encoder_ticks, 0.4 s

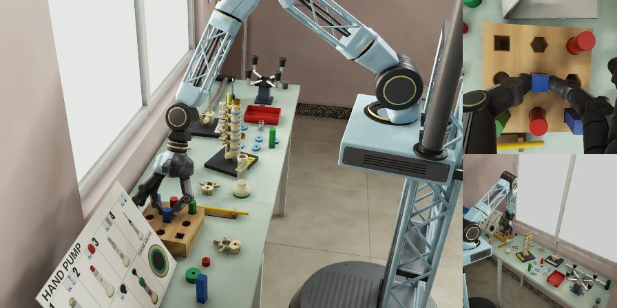R joints -11 49 21 107 22 16 -1, 628 410 895, 2 41 -91, 100 7 5, 15, tips 0 -21 175, 30 95 176, 0 18 177, -30 95 176. Torso joints 588. Camera 52 1510 1815, 28 -81 -51, -94 -33 2
1920,2604,2289,3265,2301,2231,2034,15,0,-21,175,30,95,176,0,18,177,-30,95,176,588

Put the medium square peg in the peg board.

1919,2599,2288,3266,2301,2234,2036,12,0,-21,175,30,95,176,0,18,177,-30,94,177,588
